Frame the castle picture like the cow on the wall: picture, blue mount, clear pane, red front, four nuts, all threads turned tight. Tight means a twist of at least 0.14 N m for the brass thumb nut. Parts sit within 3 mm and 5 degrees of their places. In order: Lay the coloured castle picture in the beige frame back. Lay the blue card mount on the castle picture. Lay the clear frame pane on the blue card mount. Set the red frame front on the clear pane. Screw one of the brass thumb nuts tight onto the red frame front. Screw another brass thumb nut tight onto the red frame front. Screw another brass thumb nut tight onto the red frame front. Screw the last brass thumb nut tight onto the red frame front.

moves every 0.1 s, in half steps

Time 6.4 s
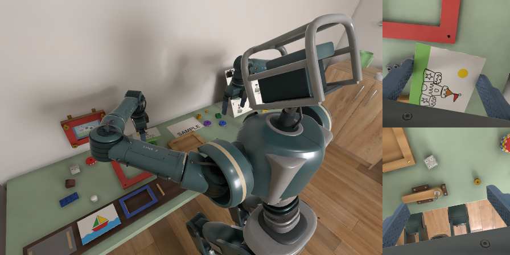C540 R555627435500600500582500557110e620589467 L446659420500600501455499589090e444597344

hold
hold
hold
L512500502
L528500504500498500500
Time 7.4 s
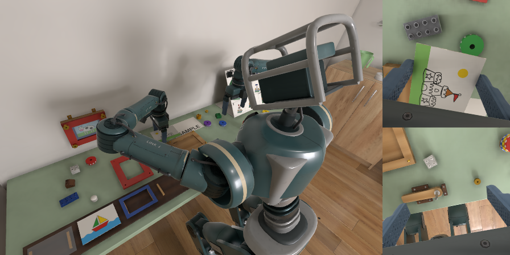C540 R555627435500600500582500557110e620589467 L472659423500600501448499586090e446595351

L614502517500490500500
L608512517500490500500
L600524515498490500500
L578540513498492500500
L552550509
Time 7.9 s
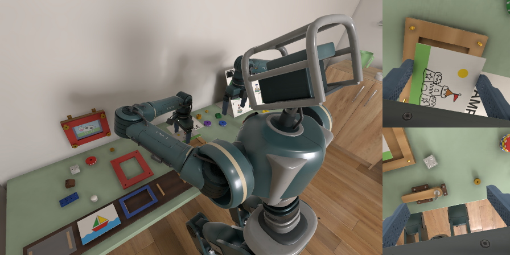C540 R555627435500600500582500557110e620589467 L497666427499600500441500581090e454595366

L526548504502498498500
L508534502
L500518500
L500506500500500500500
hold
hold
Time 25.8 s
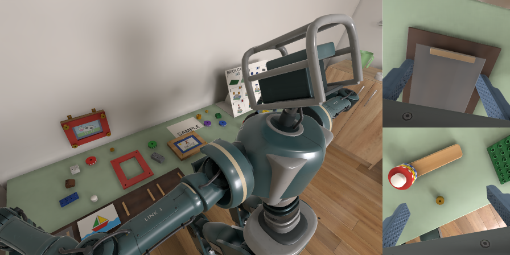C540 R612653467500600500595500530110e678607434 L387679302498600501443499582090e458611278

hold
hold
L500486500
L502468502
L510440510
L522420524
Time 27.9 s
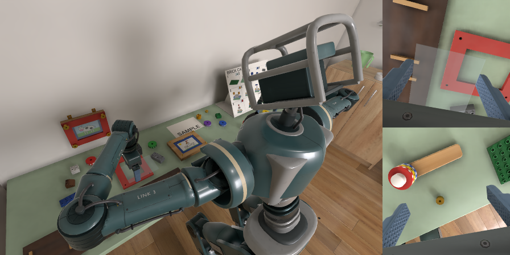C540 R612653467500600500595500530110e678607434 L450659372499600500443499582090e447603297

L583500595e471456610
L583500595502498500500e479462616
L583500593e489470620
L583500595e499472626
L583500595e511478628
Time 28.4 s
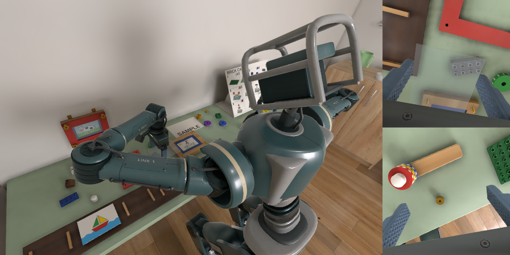C540 R612653468500600500595500530110e678607434 L472659396499600500442500581090e442593328

L585500597e521486628
L583502595e531490622
L581508593e541496618
L577520587e545504606
L559538569e539516582
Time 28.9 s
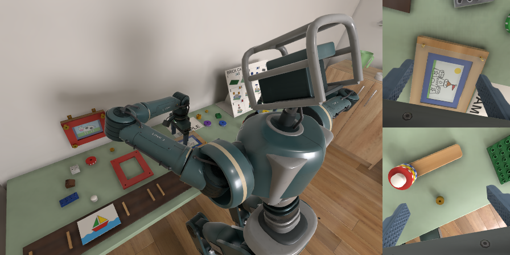C540 R612653467500600500595500530110e678607434 L495661421500600499442500581090e452591361

L542552548
L520550524
L506538508
L500522502
hold
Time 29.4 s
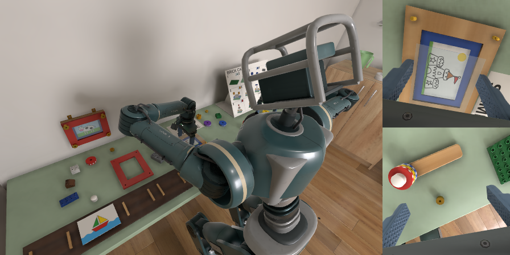C540 R612653467500600500595500530110e678607434 L500672428500600500442500581090e456597371

L500500500
hold
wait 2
L496506496
L490512492
L488518490
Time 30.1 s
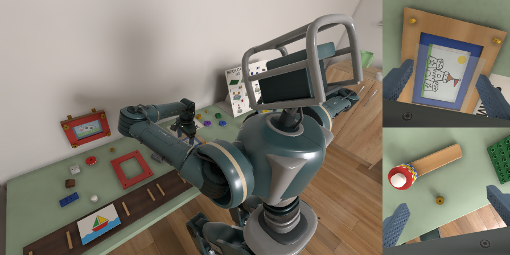C540 R612653467500600500595500530110e678607434 L500673427500600500442500581090e455597370

L488520492500498498500
L490520494
L496516498500500500500
hold
hold
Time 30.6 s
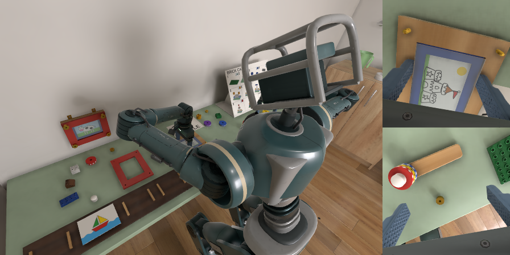C540 R612653467500600500595500530110e678607434 L498678426501600500441500581090e454600369

hold
L500500500500500500512
hold
hold
hold
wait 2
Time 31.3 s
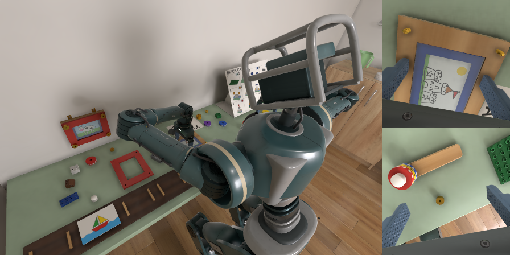C540 R612653467500600500595500530110e678607434 L498678426501600500441500581102e454600369

L500484500
L496466498500496500496
L482440492500484500500
L466424484500470500489
L448432473500454500500
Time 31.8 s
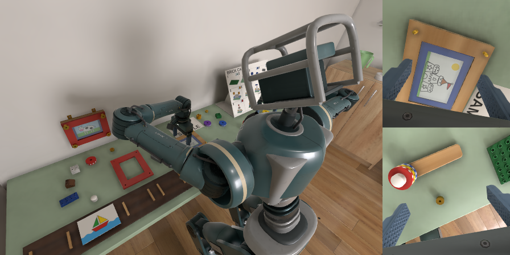C540 R612653467500600500595500530110e678607434 L494666424500600500432500574089e452594364

L434454465500442500491e475470436
L428478461500438500500
L426490463500436500491
L428498463498436502500
L426500461498434502491
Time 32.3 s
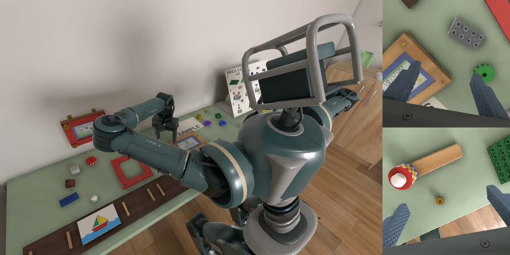C540 R612653467500600500595500530110e678607434 L475659414500600500403500525071e446591346

L428502461500436502500
L426502461500436502492
L428506463500438500500e493502448
L428512463500438500493
L432528465500440502500
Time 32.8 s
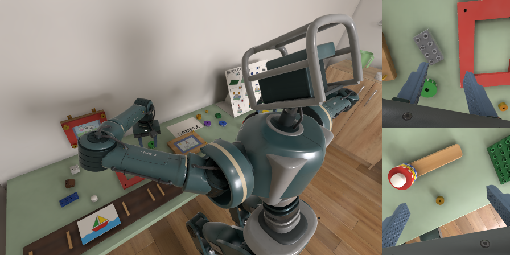C540 R612653467500600500595500530110e678607434 L456661404500600500406501466048e443592331

L442542469498448502500
L466544482500470500500
L486538492500488500500
L496520498
hold
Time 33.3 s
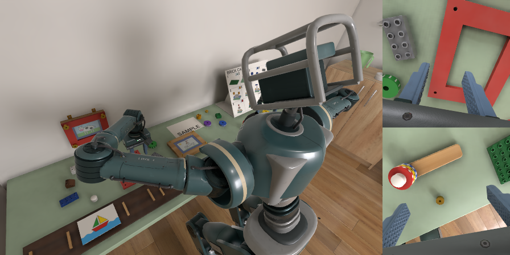C540 R612653467500600500595500530110e678607434 L447670400500600500418500443048e442597327

hold
L504510500
L506520500502500500500
L506532498
L506540496502500500500
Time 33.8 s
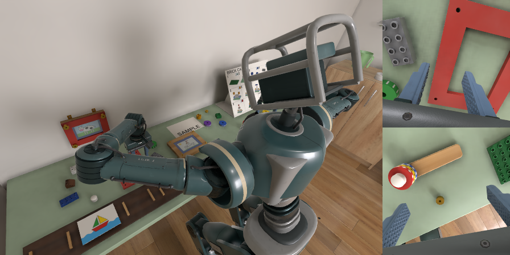C540 R612653467500600500595500530110e678607434 L448675400500600501418501443048e442598328

L506538496
L504530498
L502522500
L502518500
L500510500
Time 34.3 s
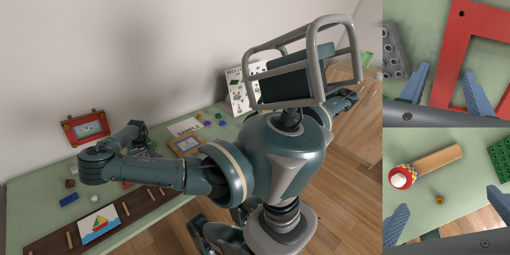C540 R612653467500600500595500530110e678607434 L449682399500600501418501443048e441601329

hold
hold
L500500500500500500475
hold
hold
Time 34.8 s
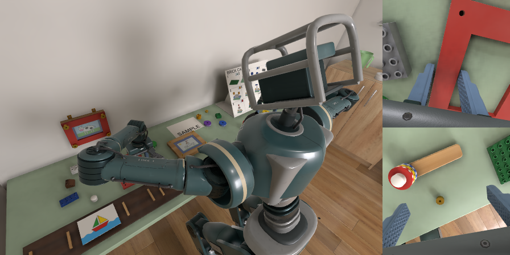C540 R612653467500600500595500530110e678607434 L449682400500600501418501443030e441601329

hold
hold
hold
hold
L500500500500500500504
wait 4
L500486500
L502468500e502480496
L508438502500506500500
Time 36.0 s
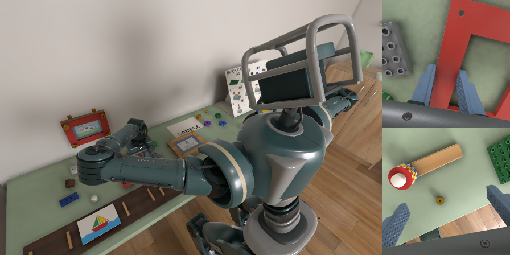C540 R612653467500600500595500530110e678607434 L449679400500600501418501443030e442600328

L520418506500514500500
L544414514500530500500
L570428519500548500500
L586454525500558500500
L590476527500560500500
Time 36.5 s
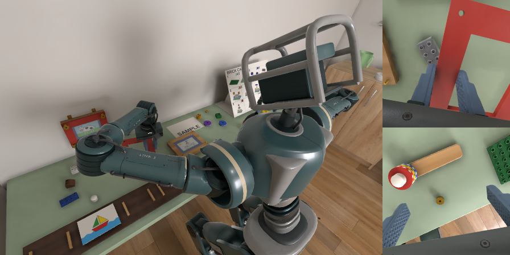C540 R612653467500600500595500530110e678607434 L463660403500600502404501474030e443592331

L590494527500560500500e509486558
L590498525500562500500e513484562
L590500527500562500500
L590500527500560500500
L590500527500560500500
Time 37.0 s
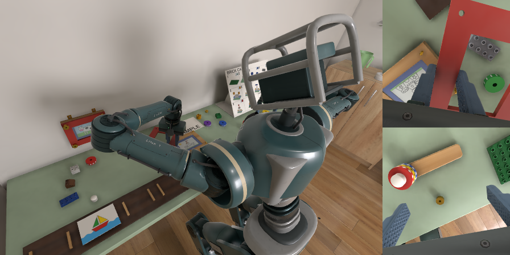C540 R612653467500600500595500530110e678607434 L487659410500600501405500530030e447589348

L590502525500560500500
L590508525500560500500
L586518525500558500500e539500574
L574536523500548500500e535512566
L556548517500536500500e527524552
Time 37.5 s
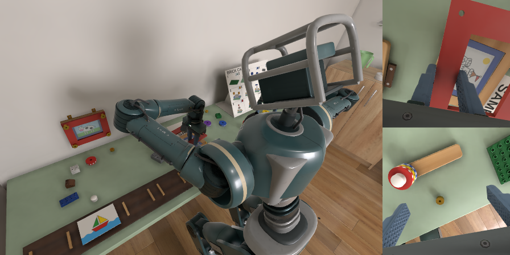C540 R612653467500600500595500530110e678607434 L509662416500600501431499572030e456590368

L530546510500522498500
L510536504502508500500
L500520500
L500506500
hold
hold
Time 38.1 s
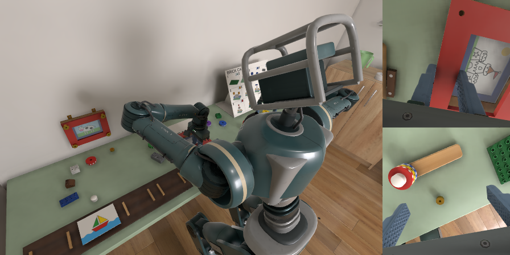C540 R612653467500600500595500530110e678607434 L515672418500600501441499581030e458595373

L494500502
L488502506
L486506506500500498500
L490508506
hold
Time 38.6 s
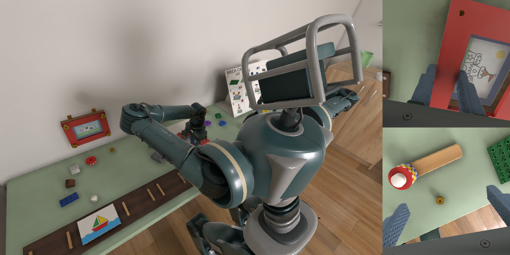C540 R612653467500600500595500530110e678607434 L512673419501600501441500581030e457596372

hold
L500500500
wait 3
L498500500
L498504500
L500508500
L500510500
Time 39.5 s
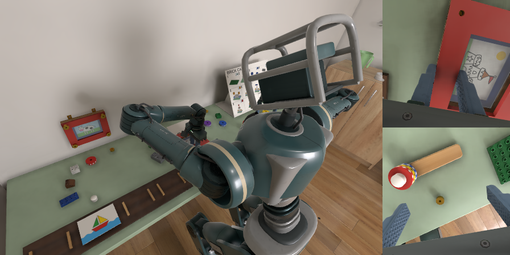C540 R612653467500600500595500530110e678607434 L512674419501600501441500581030e457596372

L500512500
L500512500
L500512500
L500510500
L500510500
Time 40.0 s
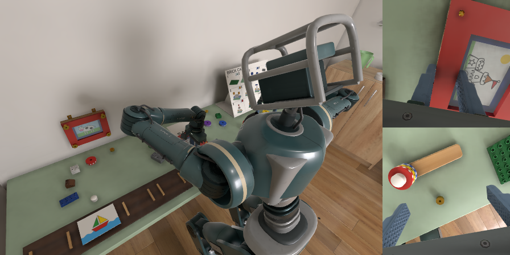C540 R612653467500600500595500530110e678607434 L512677419501600501441500581030e457598372

hold
L500500500
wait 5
L500500500500500500514
hold
hold
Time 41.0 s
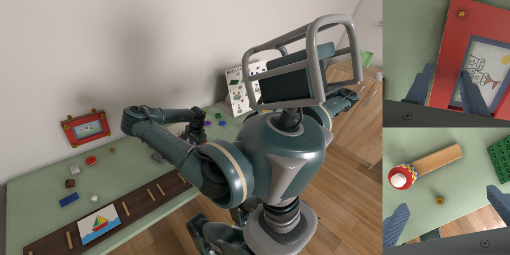C540 R612653467500600500595500530110e678607434 L512678419501600501441500581038e457598372

hold
hold
hold
L500486500
L498468498500498500500
L486442498502484500500
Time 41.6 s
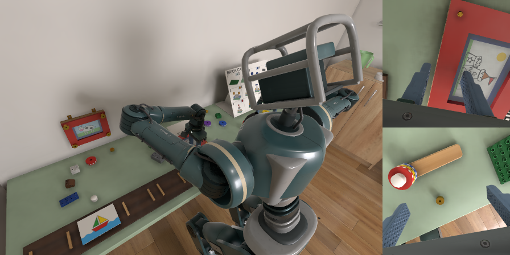C540 R612653467500600500595500530110e678607434 L512673419501600501440500580044e457597371

L470428496502468498500
L446432493504444498500
L426452489506424496500
L418474487508416494500e467486424
L416488487506412492497
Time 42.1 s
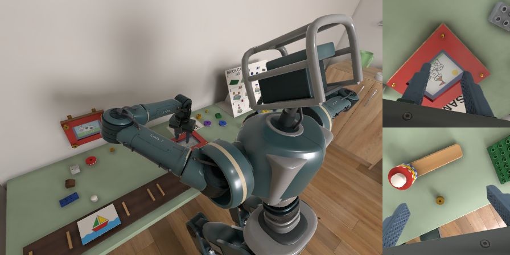C540 R612653467500600500595500530110e678607434 L494660416503600508404500529042e449590355

L418496489506412492500
L418500489506414492500
L418500489506414490500
L416500489506414488500e487508440
L418502489506416486500e491506444
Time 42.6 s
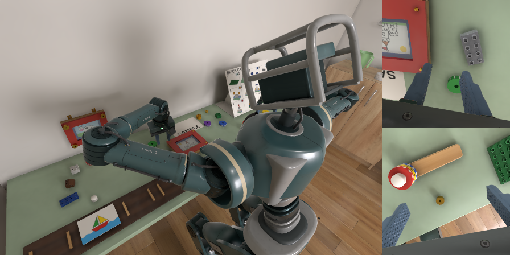C540 R612653468500600500595500530110e678607434 L472659414504599516414511451041e443592337

L418500489506416486500
L418500489504414484500
L418500489504414482497
L418500489506414480500
L418500489506416480500
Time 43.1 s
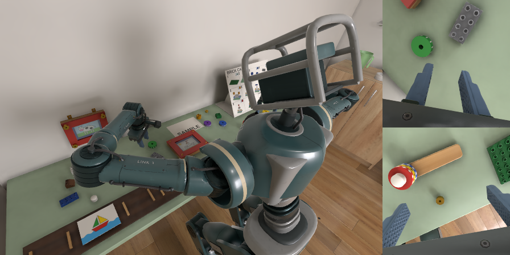C540 R612653467500600500595500530110e678607434 L450659411505597525478525406038e442596324

L418500489504416478500e500506472
L418500489504416476500e500504480
L418500489504416476500e500508484
L418500489504418474500e500508488
L418502489504418472500e500504494
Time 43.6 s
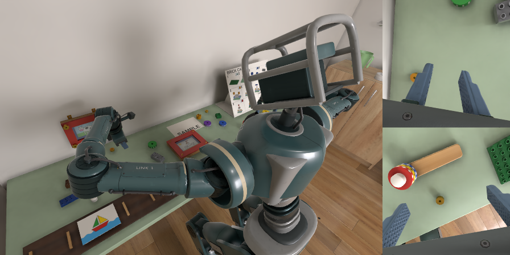C540 R612653467500600500595500530110e678607434 L427659409507594533556524421038e442598318

L420504491502418472497e500504500
L420512493502418470500
L424522499502424470500
L438540509502438476500
L458552520502454482500
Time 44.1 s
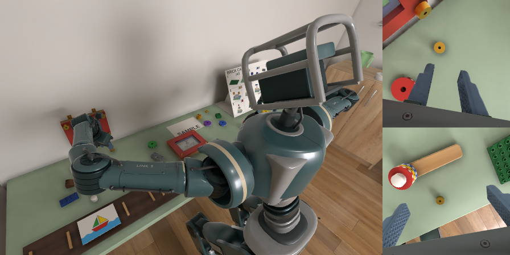C540 R612653467500600500595500530110e678607434 L408666409507592539597503475035e441601322

L478548520502474490500
L492534514500490496500
L500518508500498500500
hold
hold
